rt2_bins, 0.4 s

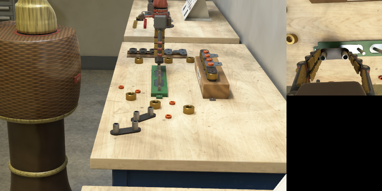R 490 246 83, 0 1 -100, 23 -97 -1, 81. Base. Camera 891 -1743 623, -22 92 -34, 97 23 1

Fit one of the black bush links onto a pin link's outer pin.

0 128 128 120 128 128 128 116 128 128 128
